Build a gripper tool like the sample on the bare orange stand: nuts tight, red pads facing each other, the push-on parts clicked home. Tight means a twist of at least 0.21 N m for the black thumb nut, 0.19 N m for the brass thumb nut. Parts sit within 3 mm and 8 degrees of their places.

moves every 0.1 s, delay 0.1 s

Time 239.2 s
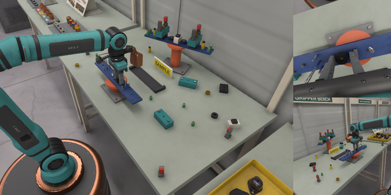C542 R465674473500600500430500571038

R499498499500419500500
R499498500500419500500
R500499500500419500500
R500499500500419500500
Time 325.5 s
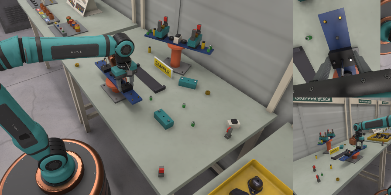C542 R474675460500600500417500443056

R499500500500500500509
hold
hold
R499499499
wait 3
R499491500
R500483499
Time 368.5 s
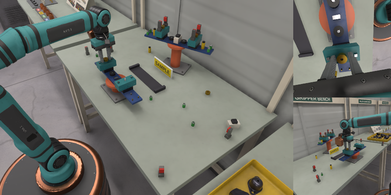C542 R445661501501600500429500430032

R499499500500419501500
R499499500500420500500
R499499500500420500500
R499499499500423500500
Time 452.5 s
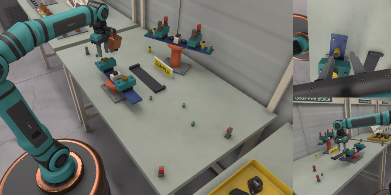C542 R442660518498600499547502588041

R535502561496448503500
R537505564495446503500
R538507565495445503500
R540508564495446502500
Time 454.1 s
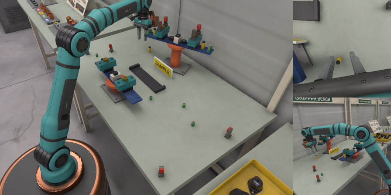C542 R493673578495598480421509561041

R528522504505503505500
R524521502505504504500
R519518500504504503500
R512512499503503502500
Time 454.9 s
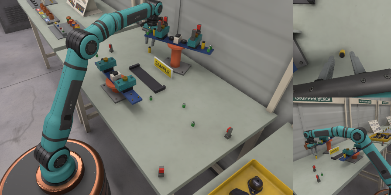C542 R504682580489598487424500565041

R500503498
R500508498
R500517498
R499523498
R499525498
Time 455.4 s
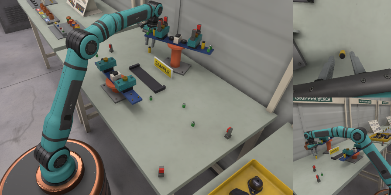C542 R504686580489598487424500565041

R499521498
R499514499
R500508499
hold
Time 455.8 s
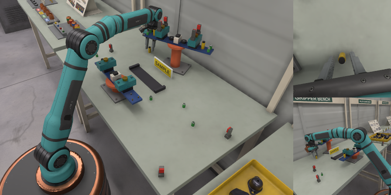C542 R504692580489598487424500565041

hold
hold
R499498499500500500460
hold
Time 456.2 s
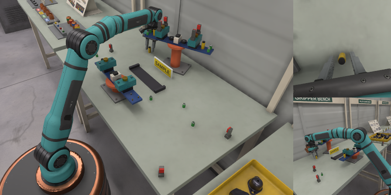C542 R504693580489598487424500565026

hold
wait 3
R498492499500499500500
R496486499499498499500
R488482498497495497500
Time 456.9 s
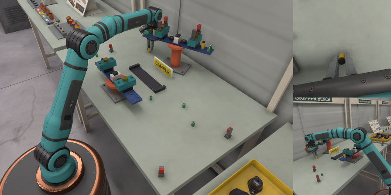C542 R504693580489598486424500565017

R480482498495493495500
R472487495493490492500
R468491492492489491500
R468494486493488490500
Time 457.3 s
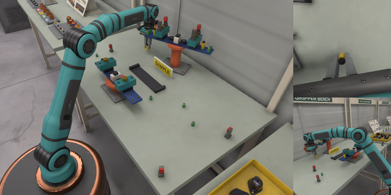C542 R499688580494598482420506560017

R468495478494488491500
R467494466496488491500
R467493454498487491500
R467492442500486491500
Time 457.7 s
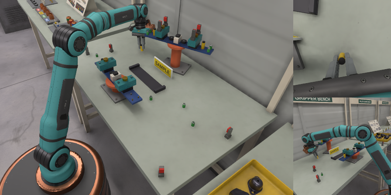C542 R490687575506597475415518549017

R469490433502486492500
R474489427503486493500
R478489424504488495500
R483488422504491496500
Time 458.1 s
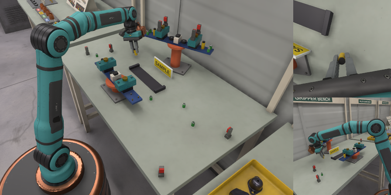C542 R480684554519596478410525535017

R487488422504496498500
R495486422504506499500
R503485422503517501500
R511484422503528503500
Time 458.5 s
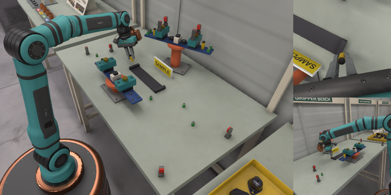C542 R477681531522596483410526534017

R516483423503537505500
R521482423504543505500
R523481424505547505500
R525481425505549505500
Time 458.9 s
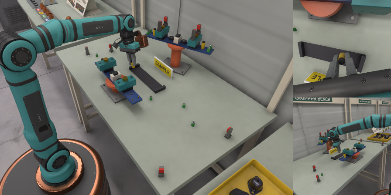C542 R481677511512597482423521560017

R525480426505549505500
R525480426506550504500
R524480426506550503500
R521481426506551502500
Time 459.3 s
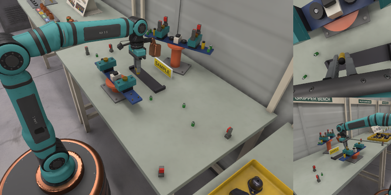C542 R488672490498599485461513591017

R516481428506552502500
R505483434506549502500
R494486441506546503500
R483489451505540503500
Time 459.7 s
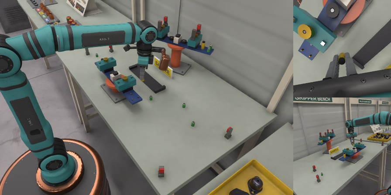C542 R494667468491599495512506599017

R475492459505536503500
R470498467504531503500
R468504472504527503500
R473510480503521503500
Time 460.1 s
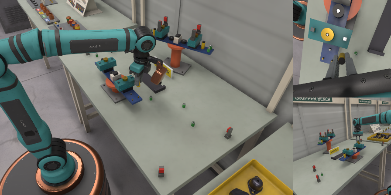C542 R488664455488599505549501587017

R481513487503514502500
R489511493
R494507497
R497503498500501500500
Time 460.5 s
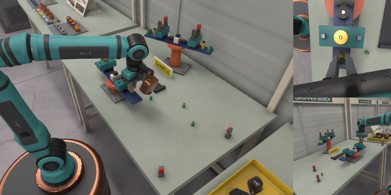C542 R481668450487598511564500577017

R498500499
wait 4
R499499501
hold
hold
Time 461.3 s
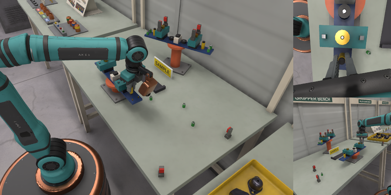C542 R481669449487598511565500576017

hold
hold
R499502500
R498504500
R498507500
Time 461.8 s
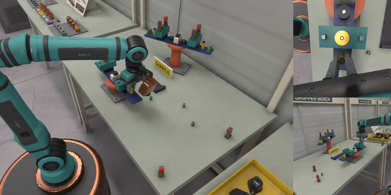C542 R481669450487598511565500576017

R499509500
R499510499
R499511500
R498510500
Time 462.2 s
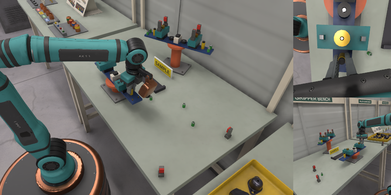C542 R481672449487598511565500576017

R498510500
R498511500
R498509501
R499506500
R499503500
R499500500
R499497500
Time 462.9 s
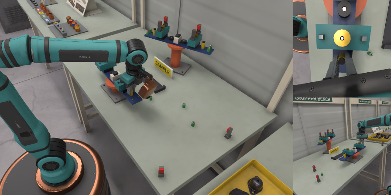C542 R480672449487598511565500576017

hold
hold
hold
R499497500500500500510
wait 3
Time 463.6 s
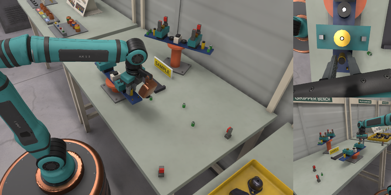C542 R480672449487598511565500576027

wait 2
R499492500
R499485500
R500475500
R503470502499500499511
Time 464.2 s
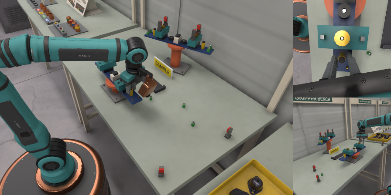C542 R480669450487598511565500576027

R515473509498500497500
R529481516496500495500
R543497524494500493500
R550512528493500492500
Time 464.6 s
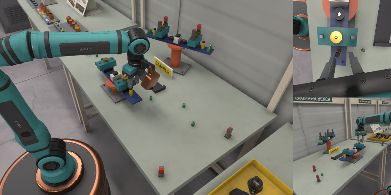C542 R487662453490599508565500576038

R549529527493500492500
R543542524495500493500
R533552519496500494500
R523556513
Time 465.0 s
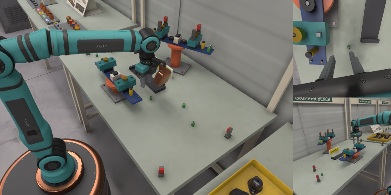C542 R500670460497600502565501576038

R513549508
R506538504499500498500
R502523501
hold
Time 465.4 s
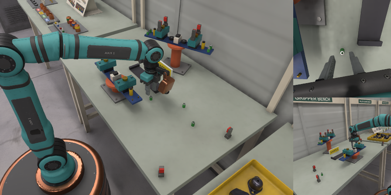C542 R504686463499600500565500576038

hold
hold
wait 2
R499506499
R499513499
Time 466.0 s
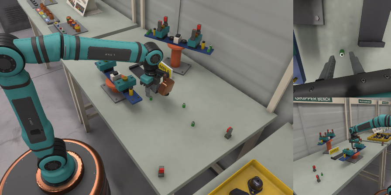C542 R505687463500600500565500576038

R499520499
R499522499
R499517499
R499511499
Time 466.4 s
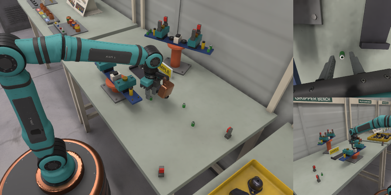C542 R505693462500600500565500576038

hold
hold
hold
R499499500500500500463
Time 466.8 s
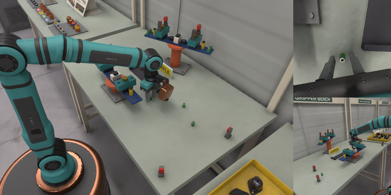C542 R505695462500600500565500576038

hold
hold
hold
hold
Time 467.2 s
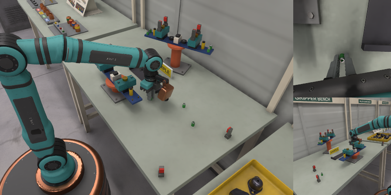C542 R504695462500600500565500576014

hold
R499492500
R499483500
R497467497500497500500
R495452494500493500500
R488442487500484500500
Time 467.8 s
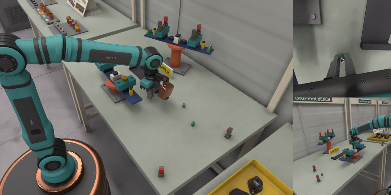C542 R504691462500600500565500576014

R482438479500475500500
R473445469500463500500
R468456461500454500500
R465473459500451500500
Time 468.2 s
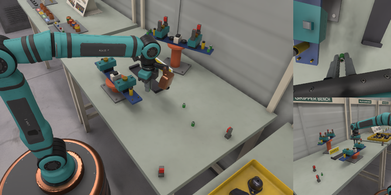C542 R500675457500600500547500588014

R467488461500454500500
R475501471500466500500
R484509482500478500500
R492508491
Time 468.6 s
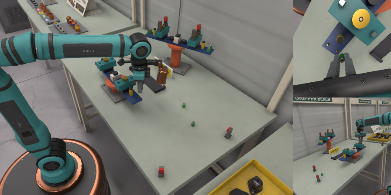C542 R491669446500600500502500600014

hold
hold
hold
hold
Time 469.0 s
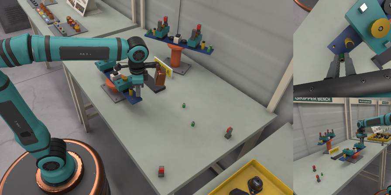C542 R489671444500600500492500600014

R499502500
R499505500
R499508500
R499509499
R499510499
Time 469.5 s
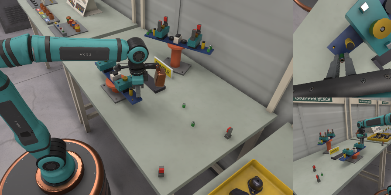C542 R489672444500600500492500600014

R499511500
R499510500
R499510500
R499511500
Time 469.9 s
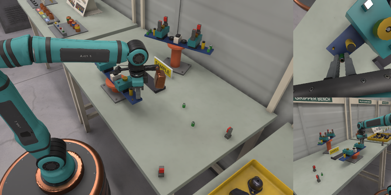C542 R489674444501600500492500600014

R499510500
R499506500
R499502500
R499499500
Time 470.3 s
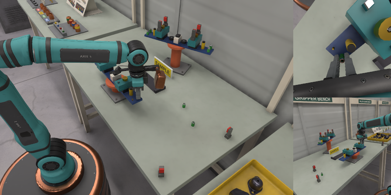C542 R489675444501600500492500600014

R499496500
hold
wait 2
R499495500500500500510
R499495500500500500508
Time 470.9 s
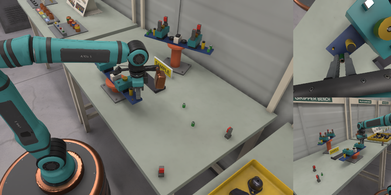C542 R489675444500600500492500600015

hold
hold
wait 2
R499492499
R500485499
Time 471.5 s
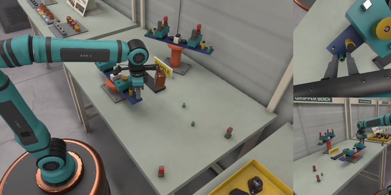C542 R489674444500600500492500600022

R507478496
R518476492500500500515
R535479486
R551485479
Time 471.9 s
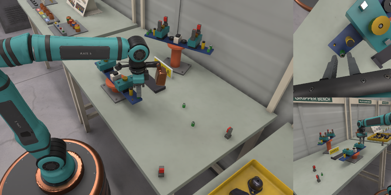C542 R491669443500600500492500600036

R562492475
R568497472
R570502471
R571506471
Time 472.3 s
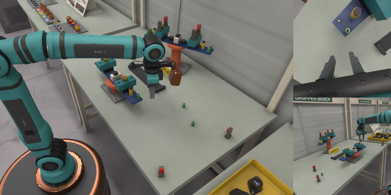C542 R510666436500600501492499600037

R570511471
R569515472
R567521473
R565527474
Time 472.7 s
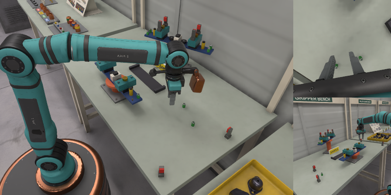C542 R531669427500600501492499600037

R558536477
R549543480
R533541486
R519534492
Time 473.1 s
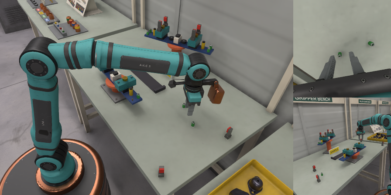C542 R549680420500600501492499600037

R508521497
R502511499
hold
hold
